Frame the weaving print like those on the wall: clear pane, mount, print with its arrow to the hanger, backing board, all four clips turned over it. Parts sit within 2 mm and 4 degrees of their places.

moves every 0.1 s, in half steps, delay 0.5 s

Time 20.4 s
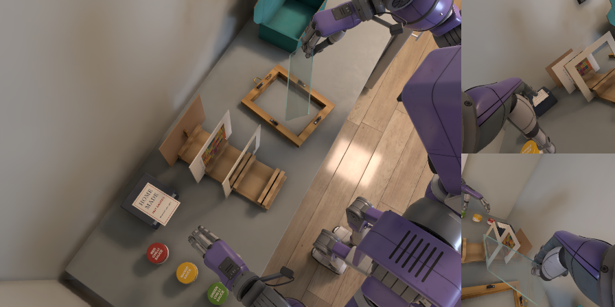C570 R547676385467594492408466479000t516540624i522553625m507550625r491534565e645681404 L486715267469591529567542439096t515512623i521394624m504394625r487393622e559733208

B519473531
B516478526
B510484518
R501498497501500502500 B505492509
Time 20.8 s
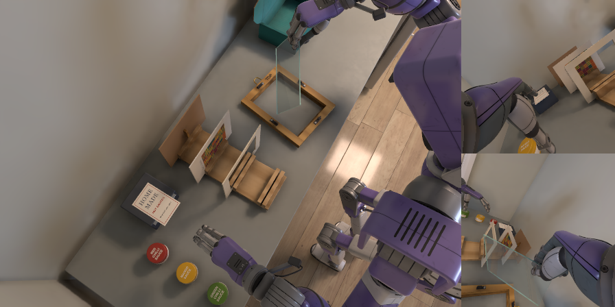C570 R538677392468594489411466470000t516540624i522553625m507550625r491534565e634680420 L490715269466591525573542446096t515512623i521394624m504394625r487393622e568733217

hold
hold
hold
R500500500
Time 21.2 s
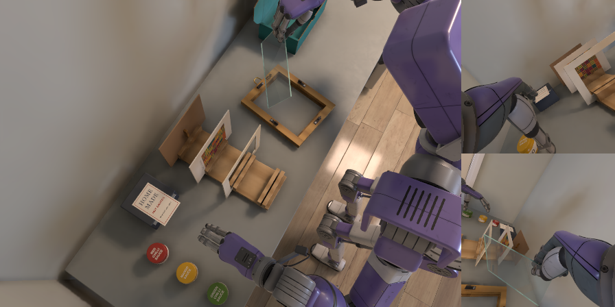C570 R529677398469594485414466462000t516540624i522553625m507550625r491534565e623681434 L493715271464591522577542452096t515512623i521394624m504394625r487393622e575733226

hold
hold
R502502499
R516512502496494501500
